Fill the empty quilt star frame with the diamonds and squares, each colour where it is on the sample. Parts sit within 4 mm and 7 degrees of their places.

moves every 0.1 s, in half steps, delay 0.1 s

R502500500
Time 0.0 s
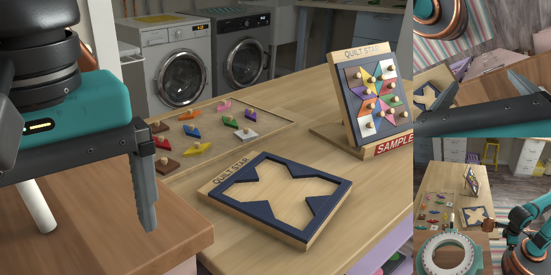C527 R474549300500600500412500453110

B503496500
B510487500
B519475500
B528464500
B534456500
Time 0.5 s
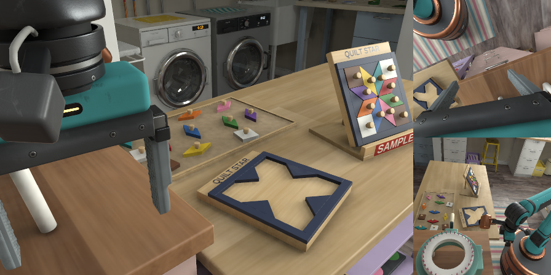C527 R477549308500600500412500453110

B536453500
B535454500
B531460500
B524469500
B514481500
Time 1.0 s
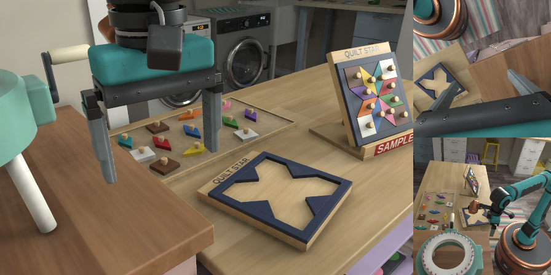C527 R489549336500600500412500453110

hold
hold
hold
R502502501
hold
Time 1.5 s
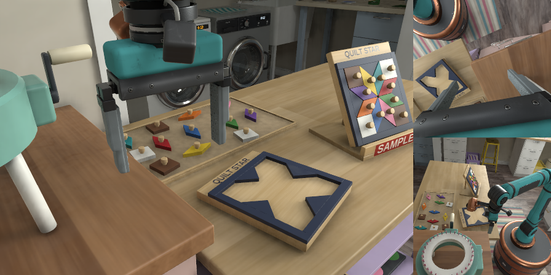C527 R490549337500600500412500453110

hold
hold
R517510521500500500460
R531520544500498500460
R548532573500496500460
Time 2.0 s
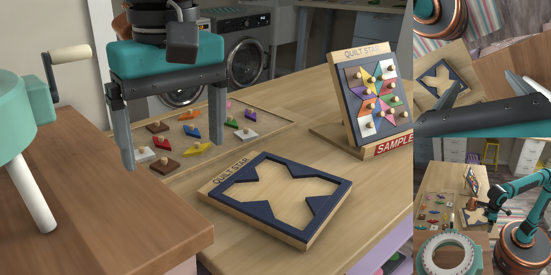C527 R491550339500600500412500453089

R557538591500494500460
R561546607500494500469
R561550615500492500500
R554556621
R546558623502492500500
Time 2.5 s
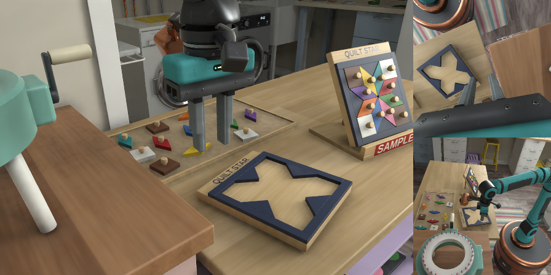C527 R503559359500600499414500449029

R531560626502492501500
R514562626502492501500
R489562624502494500500
R463562618502494500500
R433560607502492500500
